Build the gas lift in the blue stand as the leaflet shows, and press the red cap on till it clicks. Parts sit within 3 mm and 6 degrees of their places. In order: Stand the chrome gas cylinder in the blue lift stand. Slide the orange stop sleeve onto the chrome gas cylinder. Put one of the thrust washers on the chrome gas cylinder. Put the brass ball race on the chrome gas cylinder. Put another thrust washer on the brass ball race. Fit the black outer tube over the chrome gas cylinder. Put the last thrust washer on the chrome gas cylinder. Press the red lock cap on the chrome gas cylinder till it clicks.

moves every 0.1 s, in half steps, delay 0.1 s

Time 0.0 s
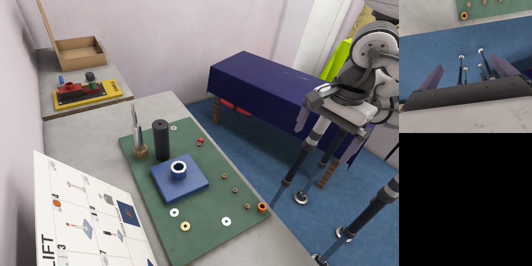C542 R575592347501600500443500582110e655552310

hold
B505497500
B516490500
B530482500
B539476500
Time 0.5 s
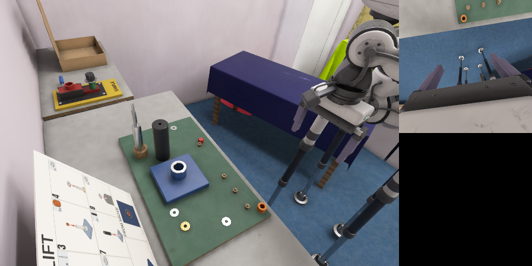C542 R568592347500600500443500582110e648552309

B541474500
B535478500
B522486500
hold
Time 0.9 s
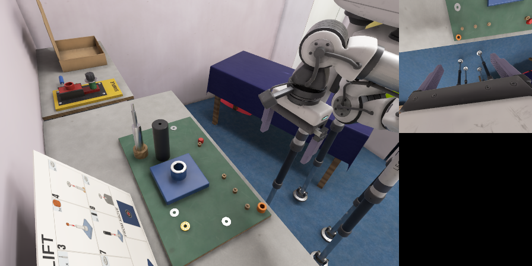C542 R550593346501600500443501582110e631552309

hold
hold
hold
hold
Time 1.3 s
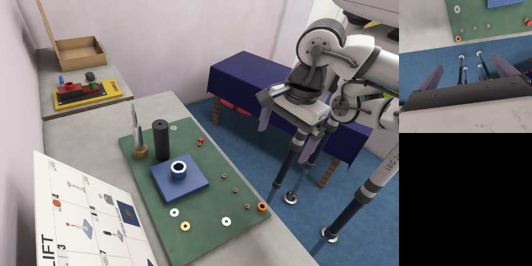C542 R551592346501600500443500582110e631552309

hold
hold
R480498509500500500460
R457496518501500502460
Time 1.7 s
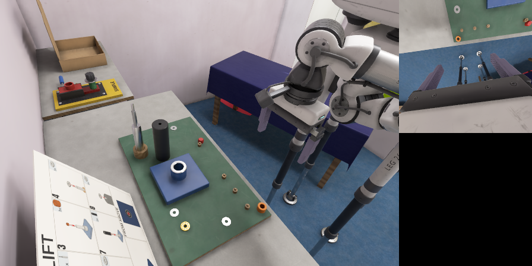C542 R551592346501600500443500582110e631552309

R431494528501500502460
R416492533500500500460e396498495
R403490539500500500460e380502500
R400492540500500500460
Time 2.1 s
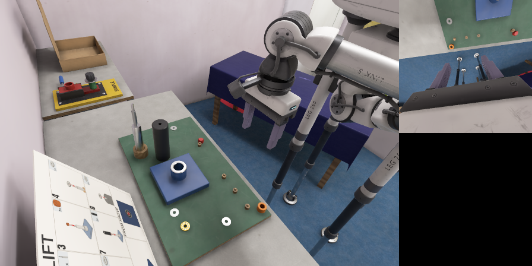C542 R536591352500600500443500582070e617550309

R400490540501500502460e387502519
R400490540501500502460e385514522
R400494540501500502460e392510530
R400494540500500500463
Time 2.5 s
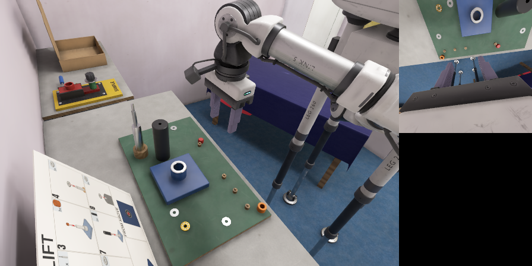C542 R513589361500600500442500582043e587551314

R400492542
R400492542
R400494540
R400494540
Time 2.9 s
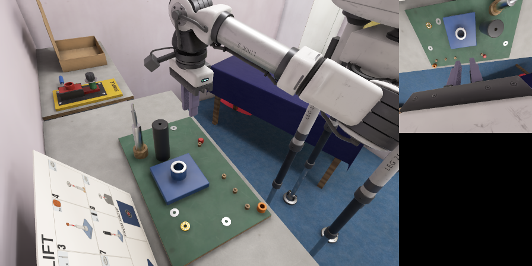C542 R492588370501600500442500582020e568550325

R400494540
R399496539
R399500539
R401502538501500502500
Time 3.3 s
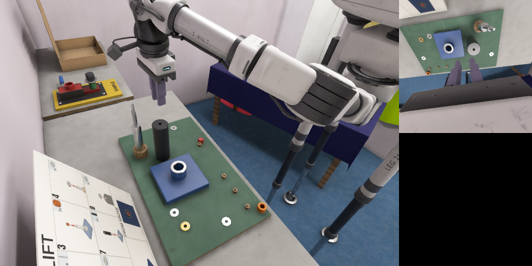C542 R474587377501600500442500582020e555551337

R410506535
R424510531
R449516518
R475518506
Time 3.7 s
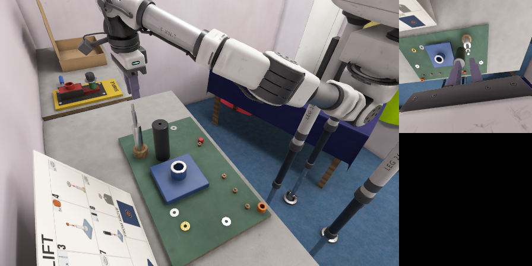C542 R457588385500600500442500582020e541555356

R491512499
R497504499500500500500
hold
hold
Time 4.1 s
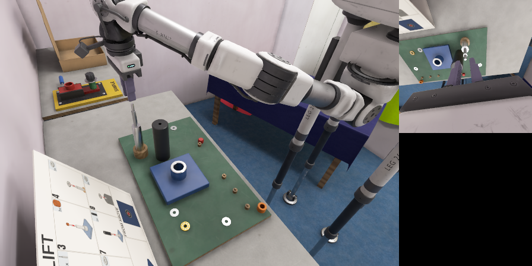C542 R455590385500600500442500582020e539557360

hold
R500518500
R501538502
R500556500
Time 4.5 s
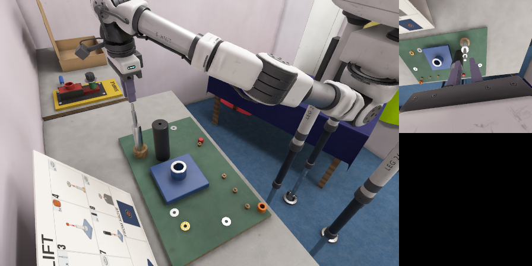C542 R455594385500600500443500582020e538558358

R500562500
R500566500
R500566500
R500560500
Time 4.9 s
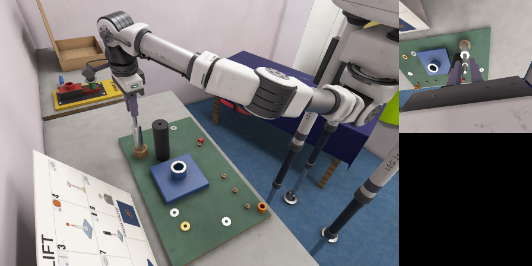C542 R455607385500600500443500582020e539564353

R500552500
R500538500
R500524500
R500512500
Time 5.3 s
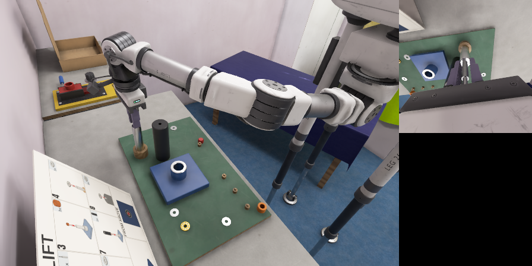C542 R455615385500600500443500582020e538568351

hold
R500504500
R500504500500500500480
hold
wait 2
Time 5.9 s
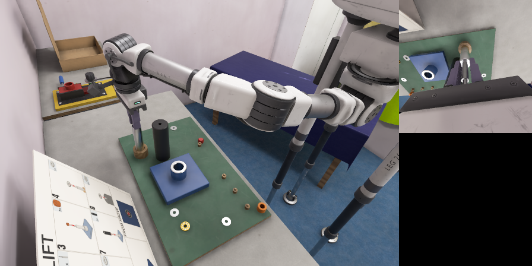C542 R455616385500600500443500582020e539568351

hold
hold
hold
hold
R499486503
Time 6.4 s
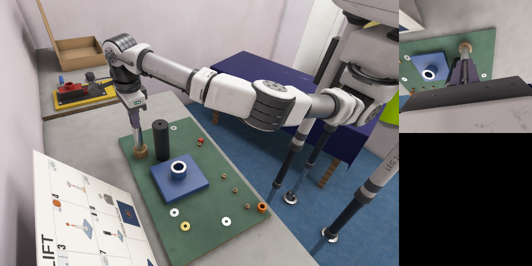C542 R456616385500600499443501582012e538568351

R499468503
R501446502
R503434501
R500422500
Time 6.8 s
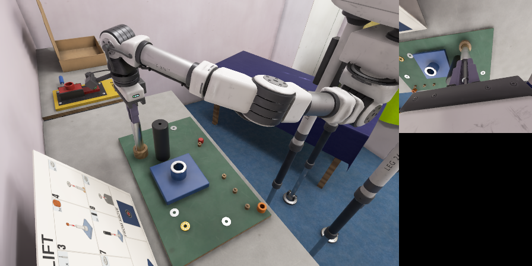C542 R456607385500600500443500582012e539564353

R499416498
R500430500
R501452502
R500478500
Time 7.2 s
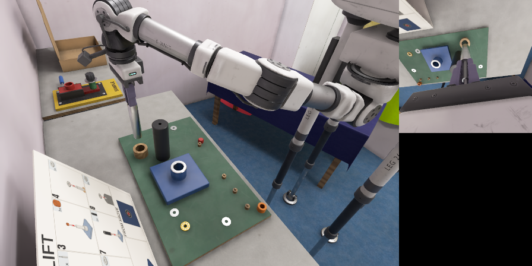C542 R455593385500600500443500582012e539558358

hold
hold
hold
hold
R502474499
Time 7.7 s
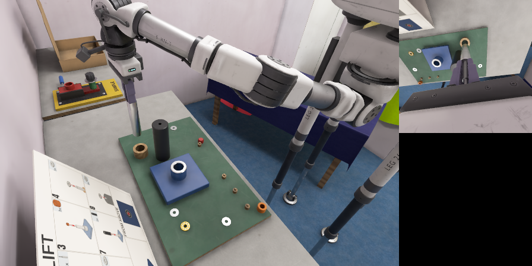C542 R455593385500600500443500582012e539558359

R506448498
R514418491
R526404481
R546406466
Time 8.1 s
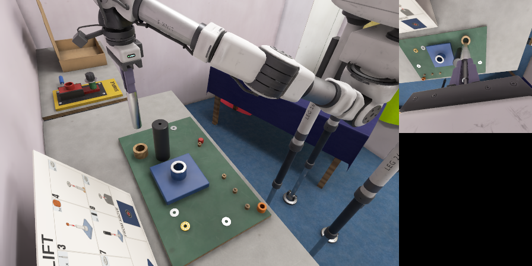C542 R458578383500600500442500582012e540552362

R565422454
R582450440
R588478434
R590512434500500500500e586490389
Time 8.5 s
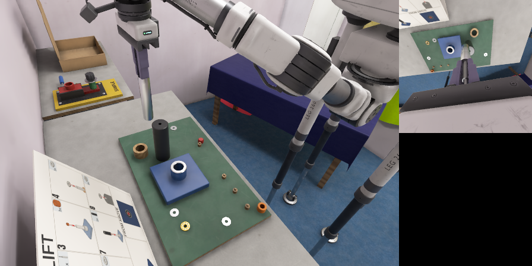C542 R473567372500600500442500582012e552545346

R584540440e585502397
R568568451
R551590463
R533604477
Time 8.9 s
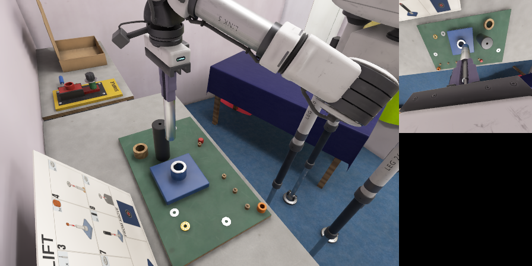C542 R487580362500600500442500582012e567548327

R519600488
R507576496
R502548499
R500520500
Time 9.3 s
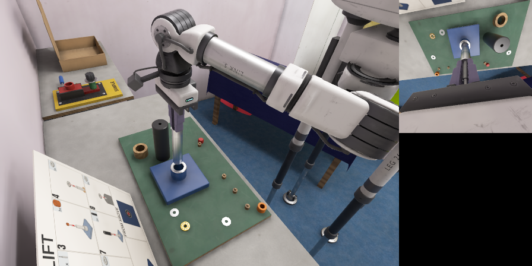C542 R490597360500600500443500582012e570556321

R500506500
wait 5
R502496499
hold
hold
hold
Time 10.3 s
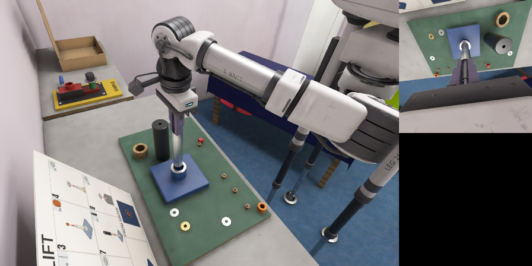C542 R490598360500600500443500582012e570556321

R504502499
R506508498
R504512499
R502516499
R500524500
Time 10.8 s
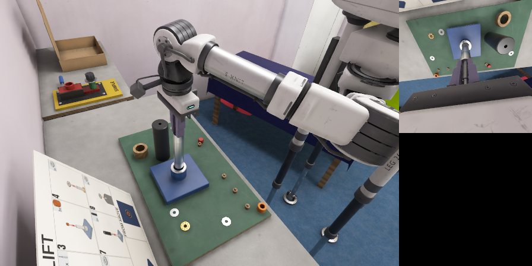C542 R490600360500600500443500582012e570557320

R500532500
R500536500
R500534500
R500526500
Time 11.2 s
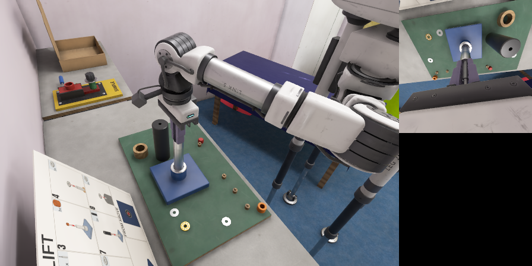C542 R490607360500600500443500582012e570561318

R500516500
hold
hold
hold
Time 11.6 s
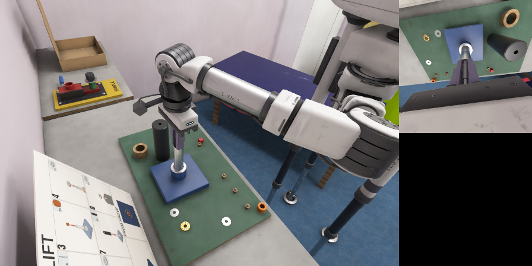C542 R490610360500600500443500582012e570562318

R503500501500500500523
hold
hold
hold
hold
